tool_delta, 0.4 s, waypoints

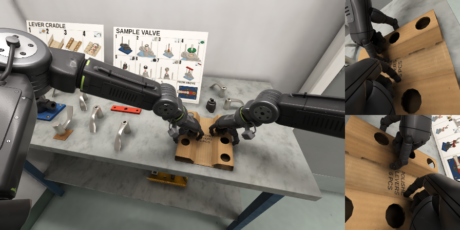R 177 448 346, 10 99 -8, -74 13 66, 44, tips 10 1 100, 13 78 101, 5 37 62, -8 34 56, -18 33 50. L 53 449 341, -13 99 -3, -95 -13 -28, 44, tips 10 -1 99, 13 -79 100, 5 -36 62, -8 -33 56, -18 -33 50. Base. Camera 1348, 0 69 72, 100 0 0

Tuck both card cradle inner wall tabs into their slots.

R501494501500504525497t506502500i499498500m500500500r500500500l501500500 L501506501500504475496t505497500i499502500r500500500l500500500 B500500500
